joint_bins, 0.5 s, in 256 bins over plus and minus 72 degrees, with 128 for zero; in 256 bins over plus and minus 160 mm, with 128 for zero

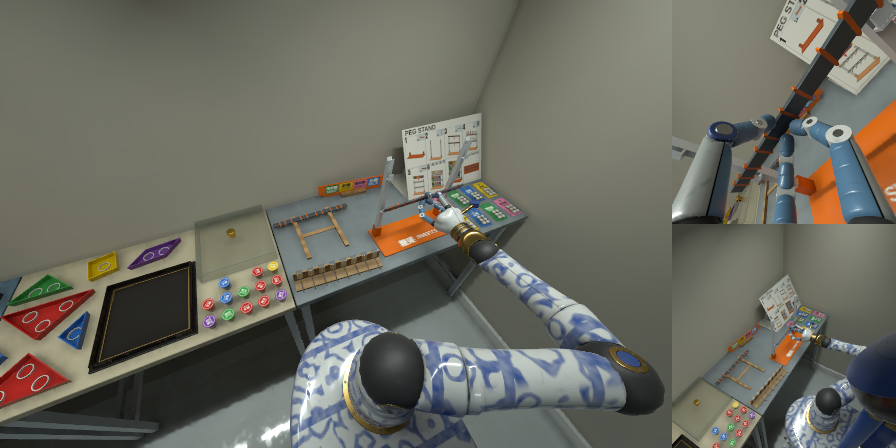R joints 120 84 72 110 54 20 32, 464 -396 179, 100 2 -5, -5 -2 -100, 16, tips 0 -20 146, 10 10 144, -10 10 144. Torso joints 535. Base. Head -22 48. Camera 13 121 738, 62 -25 -74, -38 -93 0

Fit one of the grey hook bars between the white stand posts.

121 129 130 125 130 123 128 3 128 128 128 128 128 128 128 128 128 128 128 128 128 128 128
